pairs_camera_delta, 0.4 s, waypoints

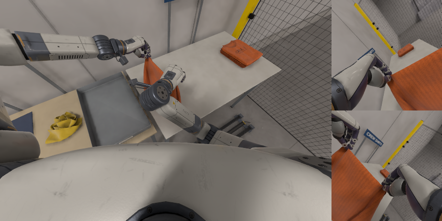R 35 -147 517, 23 -3 97, 37 -92 -11, 0, tips 14 40 124, 22 50 126, 5 51 126, -13 47 122, -28 49 109. L -96 -298 594, 40 9 91, -65 73 21, 0, tips 15 -38 124, 22 -50 126, 8 -50 126, -13 -47 121, -28 -49 110. Base. Head 0 63. Camera 1626, 0 -45 -89

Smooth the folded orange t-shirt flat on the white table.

R: position x=+11 y=+9 z=+33 rotation rx=-0.8 ry=+0.1 rz=+1.3 thumb thumb_x=+5 thumb_y=+36 thumb_z=-19 index index_x=-4 index_y=-21 index_z=-10 middle middle_x=-1 middle_y=-11 middle_z=-6 ring ring_x=+0 ring_y=+0 ring_z=+0 little little_x=+0 little_y=+1 little_z=+0 | L: position x=+12 y=+8 z=+33 rotation rx=-0.4 ry=-0.7 rz=+0.4 thumb thumb_x=+4 thumb_y=-33 thumb_z=-16 index index_x=-3 index_y=+22 index_z=-11 middle middle_x=-3 middle_y=+11 middle_z=-7 ring ring_x=+0 ring_y=+0 ring_z=+0 little little_x=+0 little_y=+0 little_z=+0 | base forward=+0 left=+0 turn_left=+0.0 | head pan=-0.1 tilt=-0.1
